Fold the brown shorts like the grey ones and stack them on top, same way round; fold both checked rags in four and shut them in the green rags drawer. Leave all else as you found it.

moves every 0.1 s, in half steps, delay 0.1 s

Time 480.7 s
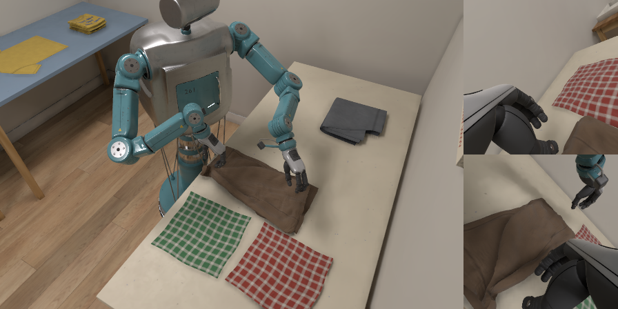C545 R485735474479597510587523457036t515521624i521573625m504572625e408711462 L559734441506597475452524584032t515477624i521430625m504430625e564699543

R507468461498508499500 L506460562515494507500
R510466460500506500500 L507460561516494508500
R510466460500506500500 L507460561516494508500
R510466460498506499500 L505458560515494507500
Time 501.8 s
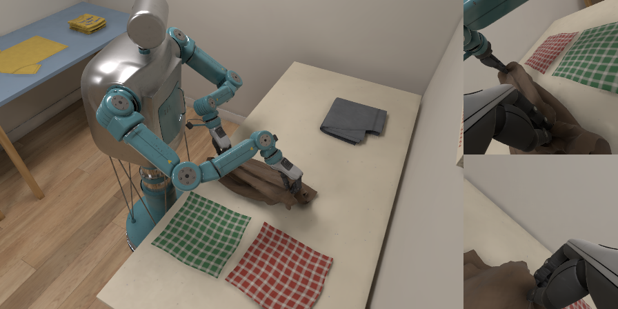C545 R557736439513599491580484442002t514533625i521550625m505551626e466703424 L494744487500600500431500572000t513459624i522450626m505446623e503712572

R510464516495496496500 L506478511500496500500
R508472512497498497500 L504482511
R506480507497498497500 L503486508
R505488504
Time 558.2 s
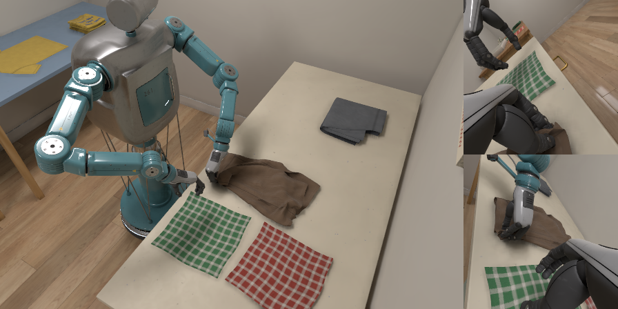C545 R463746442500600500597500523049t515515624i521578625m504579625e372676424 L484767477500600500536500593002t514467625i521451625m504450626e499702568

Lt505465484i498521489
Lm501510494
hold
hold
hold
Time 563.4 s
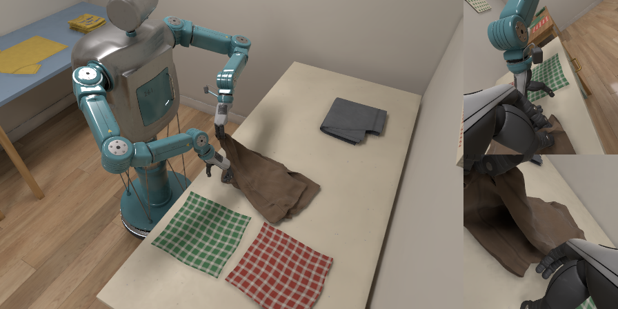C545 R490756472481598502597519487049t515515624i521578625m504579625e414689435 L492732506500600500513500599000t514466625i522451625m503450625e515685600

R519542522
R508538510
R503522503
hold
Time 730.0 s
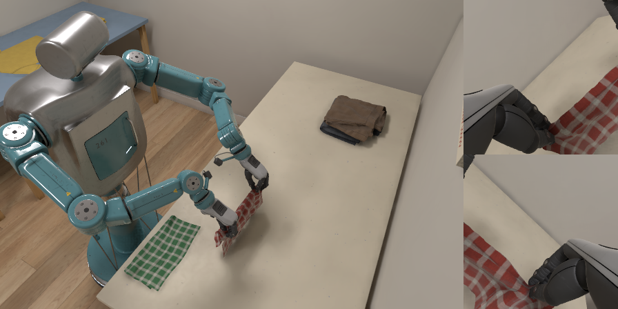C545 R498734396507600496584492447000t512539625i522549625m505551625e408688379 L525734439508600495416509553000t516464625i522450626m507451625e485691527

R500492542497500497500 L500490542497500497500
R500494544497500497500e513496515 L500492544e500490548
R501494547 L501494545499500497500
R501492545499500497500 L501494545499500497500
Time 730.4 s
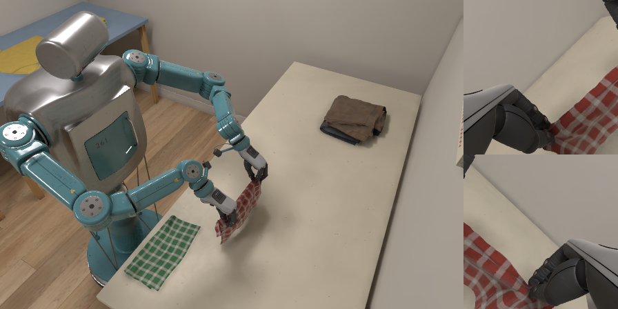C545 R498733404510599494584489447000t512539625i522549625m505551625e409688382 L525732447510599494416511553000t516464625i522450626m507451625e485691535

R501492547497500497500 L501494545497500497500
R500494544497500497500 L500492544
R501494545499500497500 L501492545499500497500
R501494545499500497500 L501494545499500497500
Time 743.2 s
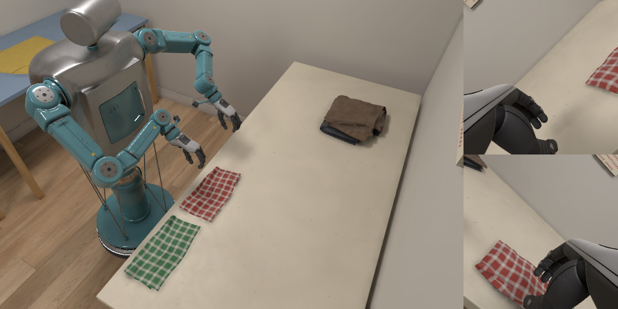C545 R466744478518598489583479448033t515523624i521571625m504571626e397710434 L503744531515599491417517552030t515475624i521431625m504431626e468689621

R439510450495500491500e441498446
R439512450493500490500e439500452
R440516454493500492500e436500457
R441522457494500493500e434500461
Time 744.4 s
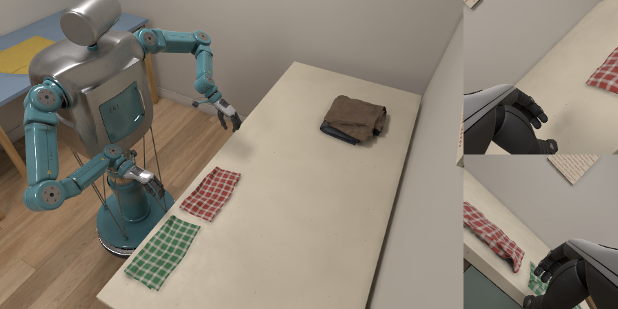C545 R428758448542587474574451454034t515523624i521571625m504571626e353708411 L503743531515598491417517552030t515475624i521431625m504431626e468689621

R450538466489500482500e453498501
R448540465491502482500
R449544468490500484500
R452548471488500483500
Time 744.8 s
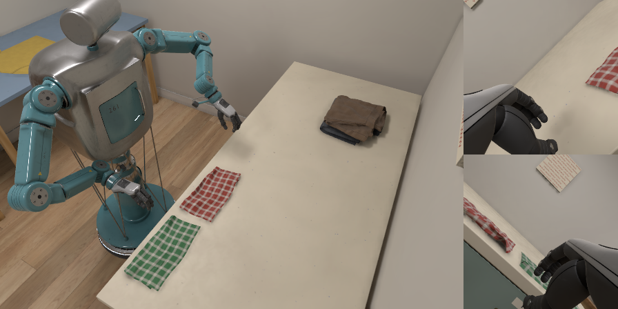C545 R418766440552579467567438458034t515523624i521571625m504571626e343709411 L503744531515599491417517552030t515475624i521431625m504431626e468689621

R459552474490500484500
R473560481490500484500
R491566487490500484500e518542533
R502558492492502488500e524540533
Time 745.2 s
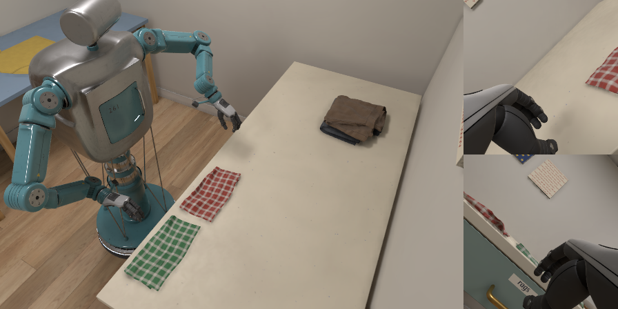C545 R411778435562569462559427464034t515523624i521571625m504571626e343715417 L503744531515599491417517552030t515475624i521431625m504431626e468689621

R504544495495502491500e520530529
R502524496
hold
hold
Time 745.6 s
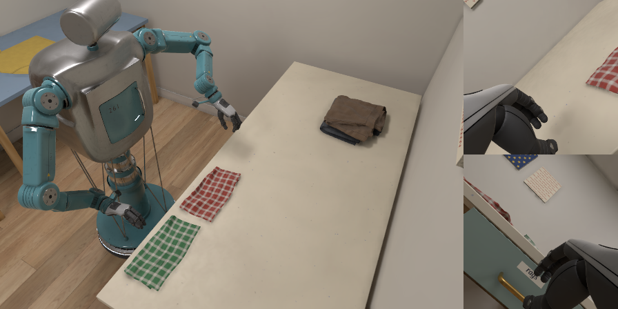C545 R412785434566564460554423466034t515523624i521571625m504571626e345719421 L503743531515599491417517552030t515475624i521431625m504431626e468689621

hold
hold
hold
R501500498
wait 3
R502502496t500501500i500499500m500499500
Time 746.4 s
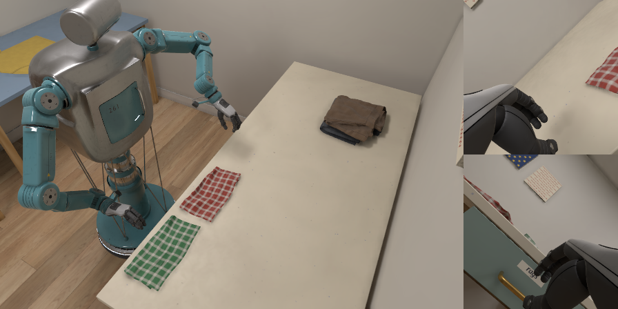C545 R412785434565564459554423466034t515523624i521571625m504571626e345719420 L503744531515599491417517552030t515475624i521431625m504431626e468689621

R506506492498498499500t501506499i500496499m500497499
R510512487t500502500i500498500m500497500
R513514486499498497500t500504499i500497499m500498499
R514516484499500497500t501510498i500494499m500497499
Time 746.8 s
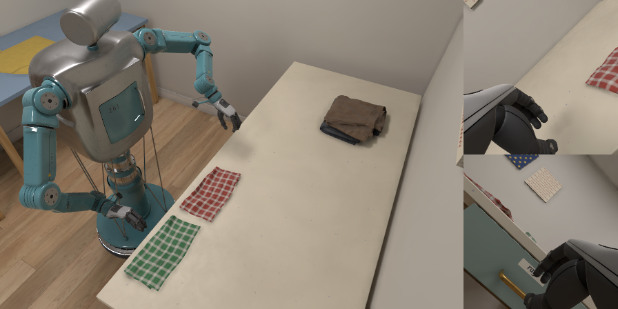C545 R414787432566563460554422467028t515526624i521569625m504569625e346720421 L503744531515599491417517552030t515475624i521431625m504431626e468689621

R516516485499500497500t500499500i500500501m500499500
R516516485499498497500t500504500i500498500m500498500
R516516485t499495502i500502501m500501501
R517518486i500501500
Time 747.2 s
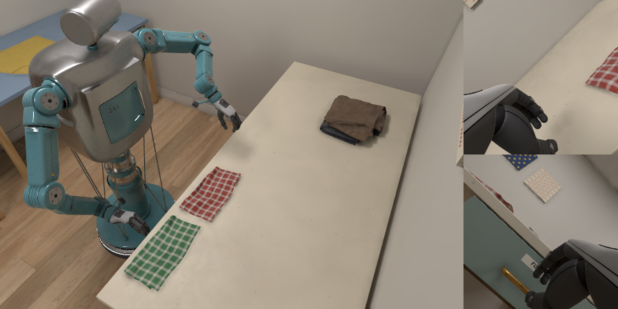C545 R417790429568561460553421468022t515529623i521566625m504567625e348721423 L503744531515599491417517552030t515475624i521431625m504431626e468689621

R518518489
R518516489
R518516491t500499500
R515512491
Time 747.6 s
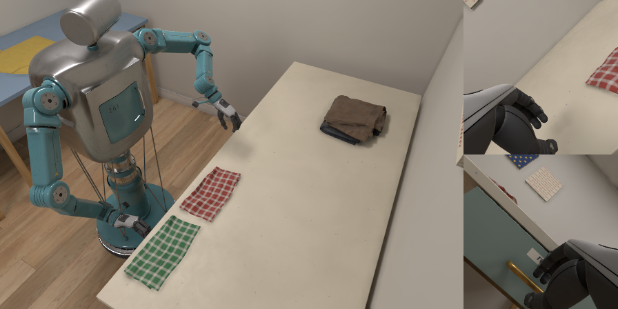C545 R421795426568561460553421468027t515526625i521568625m504568625e352723425 L503744531515599491417517552030t515475624i521431625m504431626e468689621

R510510493
hold
hold
R500500500
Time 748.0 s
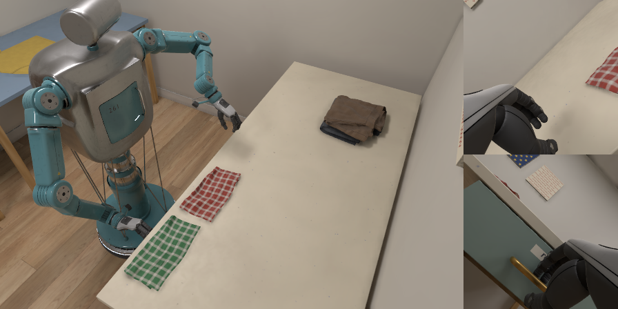C545 R423796425568562460553421468027t515526625i521568625m504568625e353724426 L503744531515599491417517552030t515475624i521431625m504431626e468689621

hold
Rt500504500i500497500m500497500
Rt500506500i500495500m500495500
Rt500506500m500495500
Rt500505500i500495500m500495500
Rt500505500i500495500m500495500
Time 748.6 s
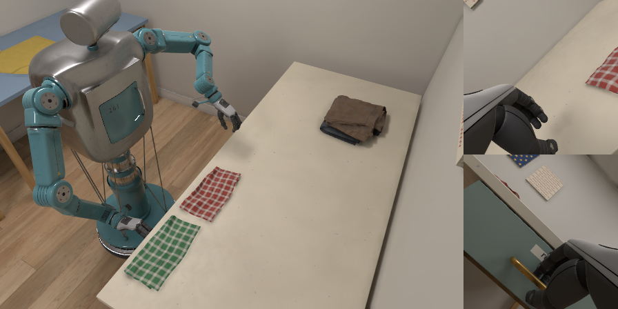C545 R423796425568562460553421468017t515531625i521563625m504563625e353724426 L503744531515599491417517552030t515475624i521431625m504431626e468689621

Rt500505500i500495500m500495500
Rt500505500i500495500m500494500
Rt500505500i500495500m500494500
Rt500505500i500495500m500494500
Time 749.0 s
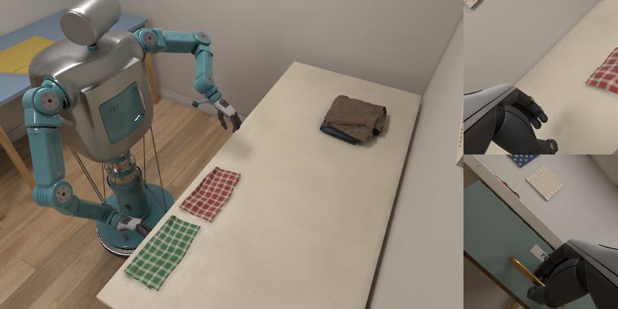C545 R423796425568562460553421468004t515538625i521557626m504556626e353724426 L503744531515599491417517552030t515475624i521431625m504431626e468689621

Rt500506500i500494500m500495500
Rt500504498i500497499m500498499
Rt502515494i499491496m501496497
Rt503525488i498484492m501493496
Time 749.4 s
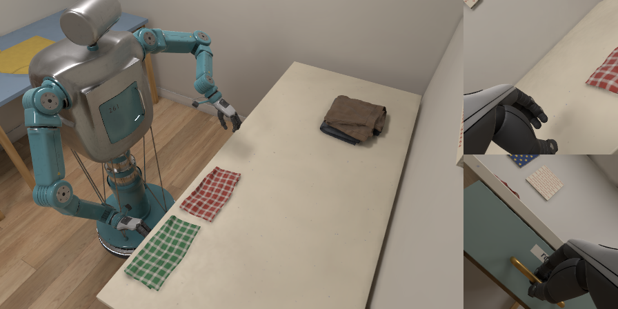C545 R423796425568562460553421468000t515540625i521554626m504552625e353724426 L503744531515599491417517552030t515475624i521431625m504431626e468689621

Rt504529485i498482490m501491495
Rm500493496
Ri499483491m500493496
Ri498483492
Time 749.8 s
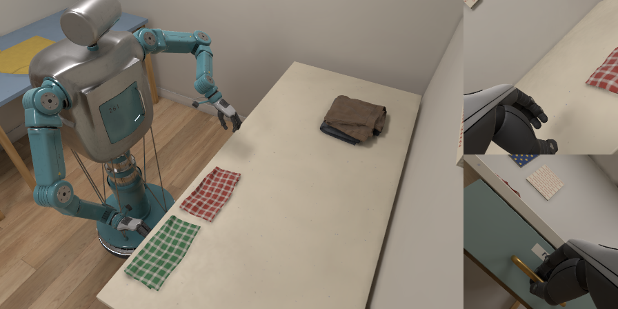C545 R423797425568562460553421468000t516544623i522551624m504549624e353724426 L503744531515599491417517552030t515475624i521431625m504431626e468689621

Rt503526487
R496494505
hold
R491494505
R488494508
R487494509
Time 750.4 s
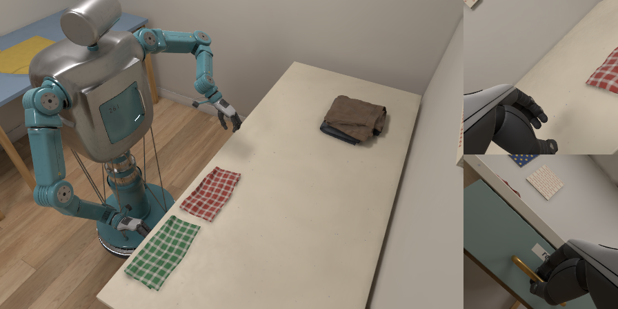C545 R423797425568562460553421468000t515544623i521552625m504550624e353724426 L503744531514599491417517552030t515475624i521431625m504431626e468689621

R484494510
R481494513
R481494513
R482494511
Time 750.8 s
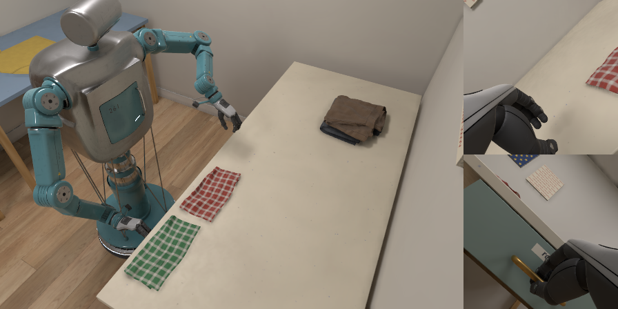C545 R422797425568562460553421468000t515544623i521553625m504550624e352725427 L503744531514599491417517552030t515475624i521431625m504431626e468689621

R484494510
hold
hold
hold
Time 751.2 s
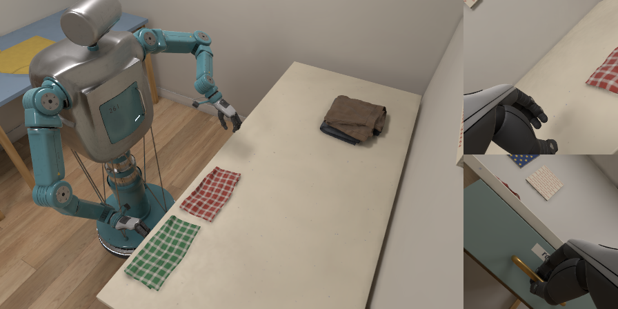C545 R421797426568562460553421468000t515544623i521553625m504550624e352725427 L503744531514599491417517552030t515475624i521431625m504431626e468689621

R487494509
R484494510
R482494511
R481494513
R481494513
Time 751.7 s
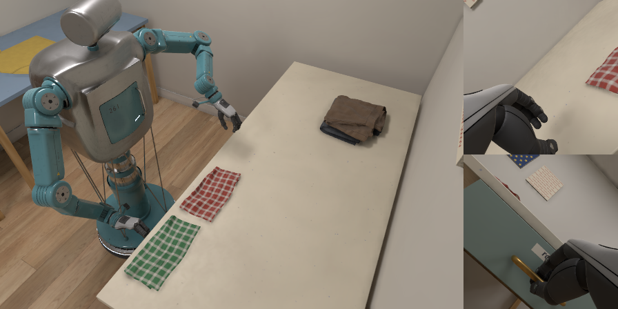C545 R420797427568562460553421468000t515544623i521553625m504550624e351725427 L503744531514599491417517552030t515475624i521431625m504431626e468689621

R479494512
R479494512
R479494512
R481494513e497498497
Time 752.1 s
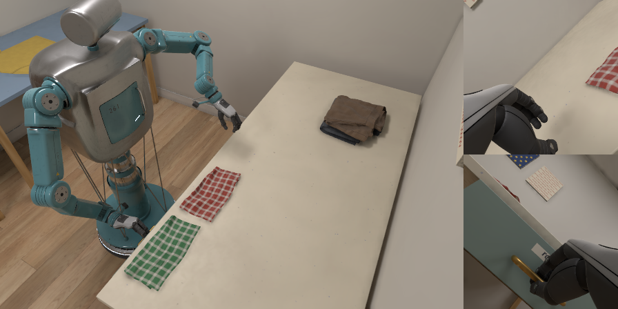C545 R418797428568562460553421468000t515544623i521553625m504550624e350725427 L503744531514599491417517552030t515475624i521431625m504431626e468689621

R481494513
R482494511
R482494511
hold
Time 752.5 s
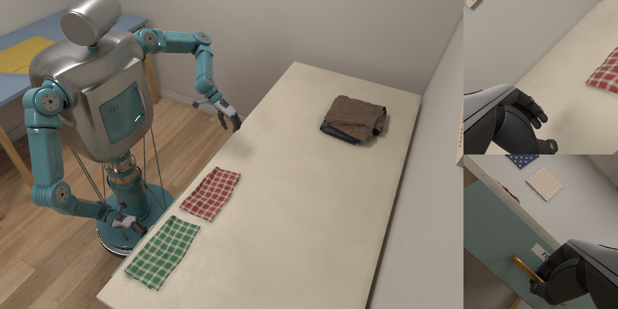C545 R417797429568562460553421468000t515544623i521553625m504550624e350725427 L503744531514599491417517552030t515475624i521431625m504431626e468689621

hold
hold
R484494510 L496498494500506500500
R481494513 L495496487502512501500
R475494517 L492494479502518501500
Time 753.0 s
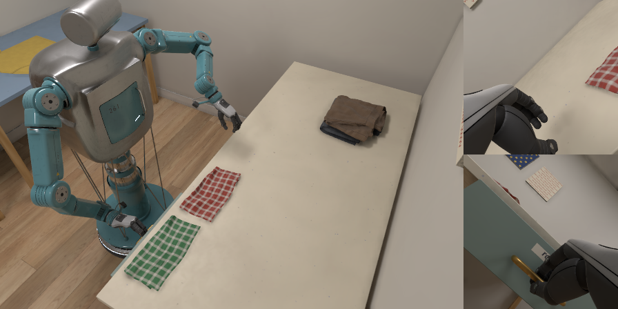C545 R416797429568562460553421468000t515544623i521553625m504550624e350725427 L503744530514599491418517555030t515475624i521431625m504431626e469689620

R469494519 L491494472502524501500
R466494522 L490494469502526501500
R466494522 L493492468504526502500
R468494521 L493492468504526500500
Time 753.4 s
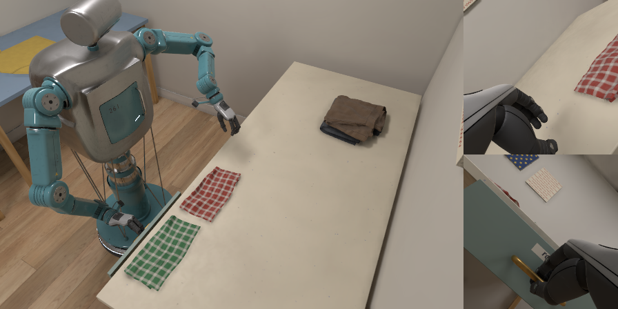C545 R412797431568562460553421468000t515544623i521553625m504550624e347725428 L501743523512599491429515568030t515475624i521431625m504431626e471690617

R468494521 L490494469502528501500
R468494521 L490494469502528501500
R466494522 L491492467502526501500
R466494522 L490492469504526502500
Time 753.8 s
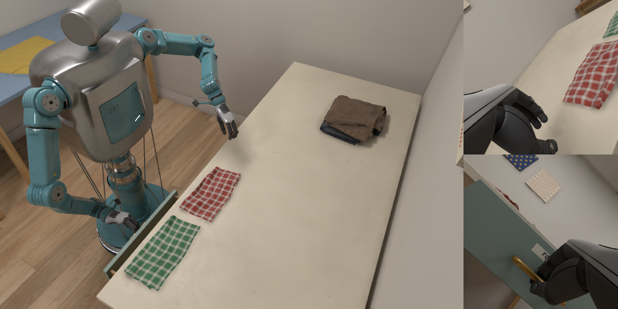C545 R408797434568562460553421468000t515544623i521553625m504550624e345726428 L500741516509599491444513582030t515475624i521431625m504431626e474690613

R468494521 L490494469504526502500
R468494521 L492494470502526501500
R468494521 L493492468502528501500
R466494522 L493492468504528500500
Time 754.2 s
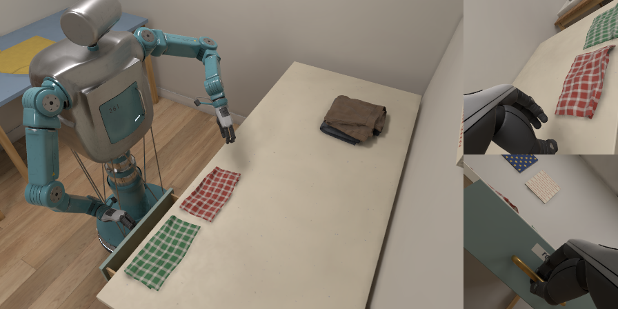C545 R404797436568562460553421468000t515544623i521553625m504550624e344726429 L498740510507599492458510590030t515475624i521431625m504431626e476691608

R468494522 L491494467504526500500
R468494522 L490494469502526501500
R468494521 L490494469502526501500
R468494522 L492492470504526502500
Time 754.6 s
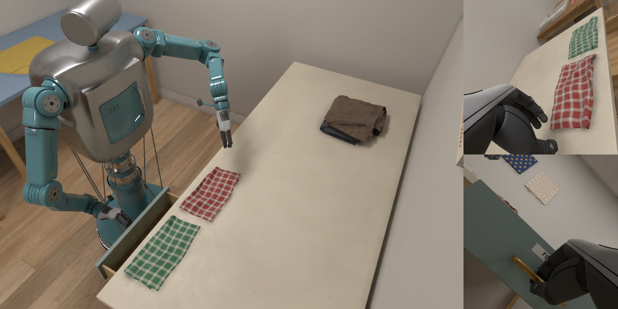C545 R399797439568562460553421468000t515544623i521553625m504550624e341726430 L496739502505600493480507598030t515475624i521431625m504431626e480690600

R468494522 L490492469504526502500
R466494522e476502509 L491492467502526501500
R468494522 L493494468502526501500
R468494522 L492494470504526502500
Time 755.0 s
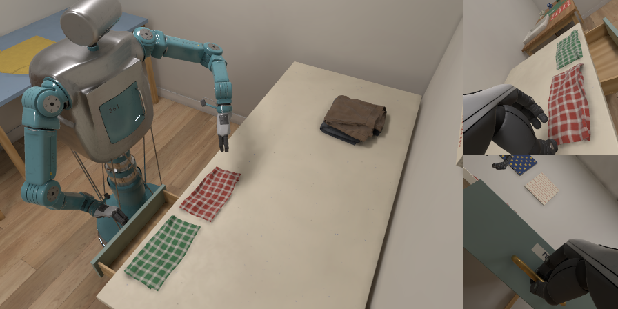C545 R396797441568562460553421468000t515544623i521553625m504550624e339727431 L495738496503600495497505600030t515475624i521431625m504431626e482690593

R468494521 L490494469504526500500
R468494522e473500510 L490494469504528500500e510492454
R468494522e470500513 L493492468502528501500
R466494522e473500512 L491492467502526501500
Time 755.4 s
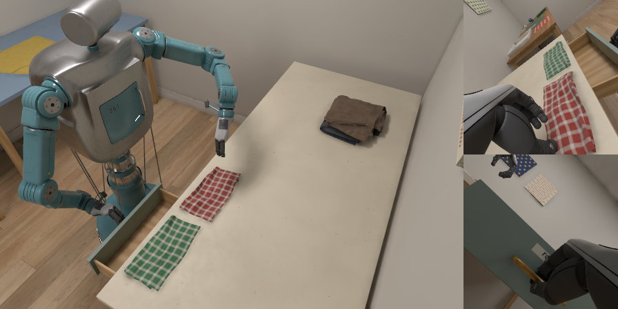C545 R391797444568562459553421468000t515544623i521553625m504550624e334727434 L493737488501600498519502598030t515475624i521431625m504431626e485689581

R468494521e475500511 L490494469504524502500
R471494520e478500510 L492494474504520502500
R476494518e481500509 L495496482502516501500
R481494513
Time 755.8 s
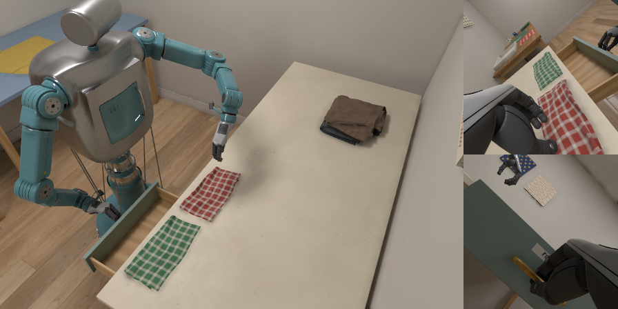C545 R387797446568562460553421468000t515544623i521553625m504550624e332727435 L492736482500600500534500594030t515475624i521431625m504431626e486689573

L498498499
hold
hold
hold
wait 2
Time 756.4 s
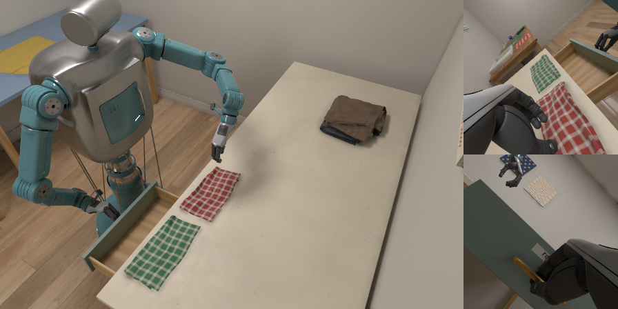C545 R387797447568562460553421468000t515544623i521553625m504550624e331727436 L492736481499600500537500593030t515475624i521431625m504431626e486689571

L498498504
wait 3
R484494510
R481494513
R477494516
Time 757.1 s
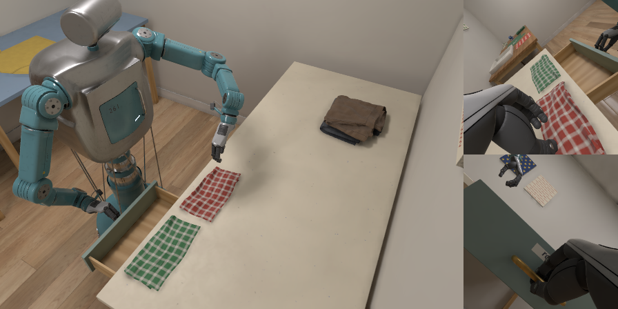C545 R386797447568562460553421468000t515544623i521553625m504550624e330727436 L492736481499600500537500593030t515475624i521431625m504431626e486689572

R474494519
R471494520
R471494520e480498510
R474494519e477498511
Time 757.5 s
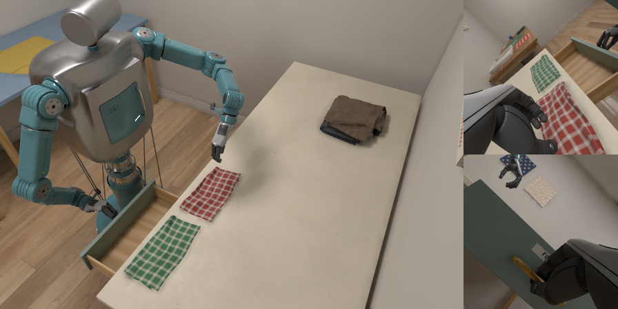C545 R383797449568562460553421468000t515544623i521553625m504550624e328728437 L492736481499600500537500593030t515475624i521431625m504431626e486689572

R474494519e477498511
R475494517
R480494515
R483494512
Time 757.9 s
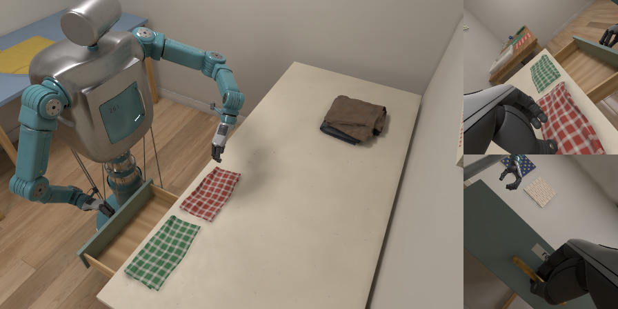C545 R380797450568562460553421468000t515544623i521553625m504550624e326728439 L491736481499600500537500593030t515475624i521431625m504431626e486689572

hold
hold
hold
R485494513
R483494514
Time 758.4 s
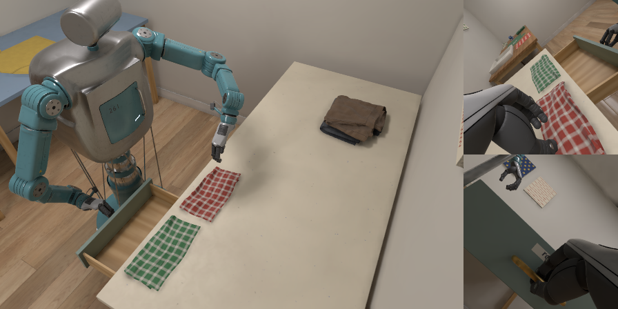C545 R380797450568562459553421468000t515544623i521553625m504550624e326728439 L491736481499600500537500593030t515475624i521431625m504431626e486689572

R477494516
R476494518
R476494518e479498512
R476494518e476496513
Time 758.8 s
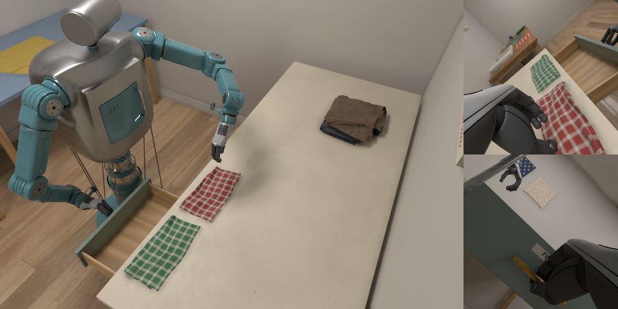C545 R378797452568562459553421468000t515544623i521553625m504550624e324728441 L491736481499600500537500593030t515475624i521431625m504431626e486689572

R474494519
R475494517
R477494516
R480494515
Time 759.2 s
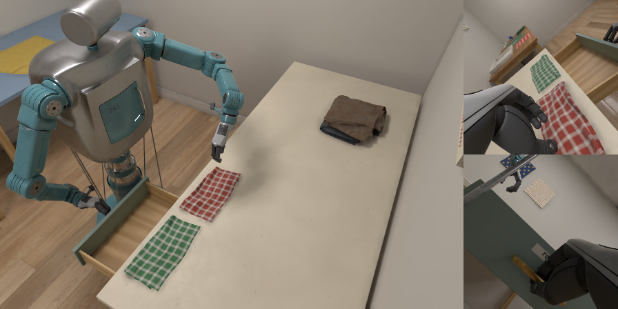C545 R376797453568562459553421468000t515544623i521553625m504550624e322727442 L492736481499600500537500593030t515475624i521431625m504431626e486689572

hold
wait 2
Rt502514494i499490496m500496498
Rt500499500i500499500m500499500
R490494508i500501500m500501500
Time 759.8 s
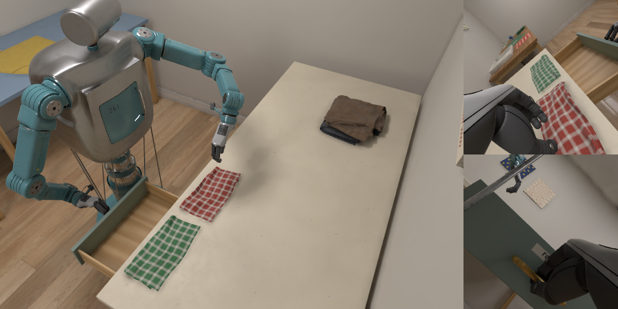C545 R375797454568562459553421468000t515544623i521553625m504550624e322727442 L491736481499600500537500593030t515475624i521431625m504431626e486689572

Rt500499500i500501500m500501500
Rt500499500i500500499m500501499
Rt500498500i500500499m500501498
Rt500490500i500507499m500508498
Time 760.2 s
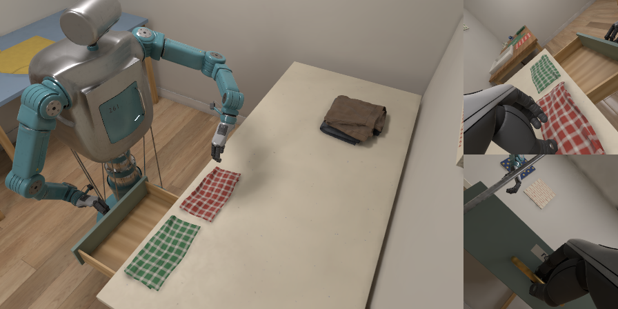C545 R374796454568562460553421468001t515541624i521557626m503555626e322727442 L491736482500600500537500593030t515475624i521431625m504431626e486689572

Rt501482500i500513499m501509497
Rt501486501i500514499m501513499
Rt500492501i500507500m501513499
Ri500500501m501506501
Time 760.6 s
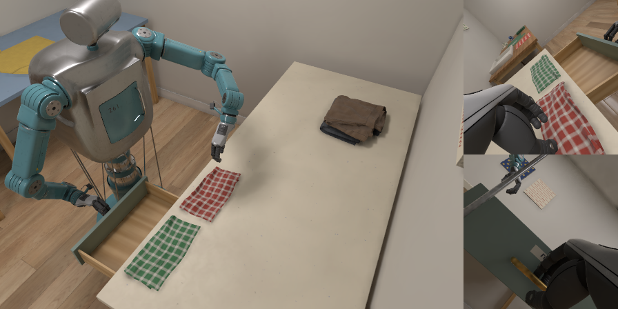C545 R373796455568562460553421468025t515527624i521568625m504565624e321727442 L491735482500600500537500593030t515475624i521431625m504431626e486689572

Rm500499501
hold
hold
R503500499
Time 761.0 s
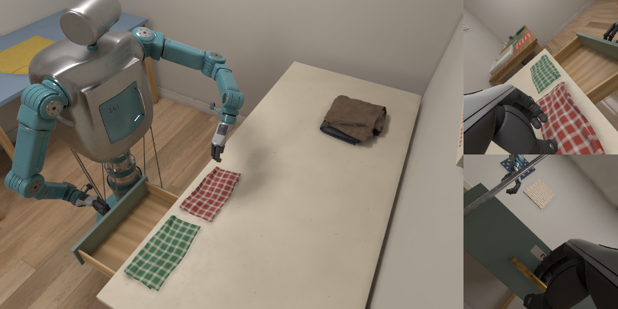C545 R373796455568562460553421468029t515525625i521569626m504569625e321727442 L491735482500600500537500593030t515475624i521431625m504431626e486689572

hold
R503500499
hold
R503500499
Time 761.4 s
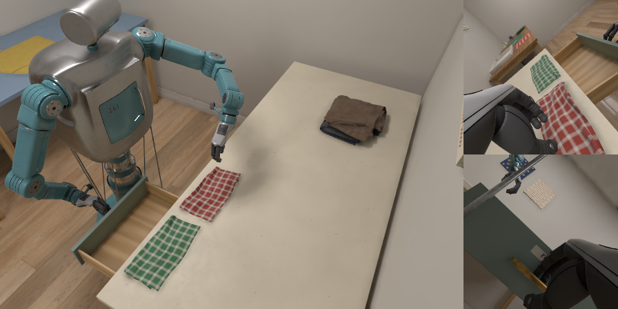C545 R374796455568562460553421468029t515525625i521568626m504569625e321727442 L491735482500600500537500593030t515475624i521431625m504431626e486689572

hold
R501500498
R501500498
R503500499
R503500499
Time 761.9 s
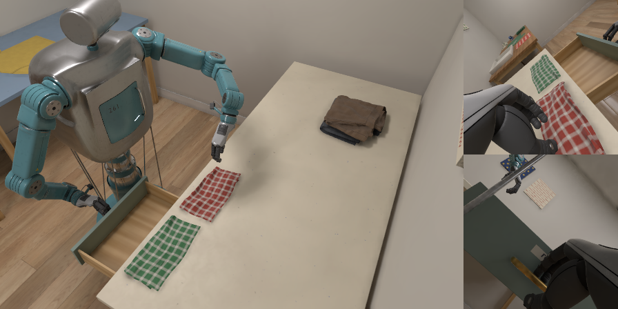C545 R374796454568562460553421468029t515525625i521568626m504569625e322727442 L491735482500600500537500593030t515475624i521431625m504431626e486689572

hold
hold
R489490506
R477478511e476488495
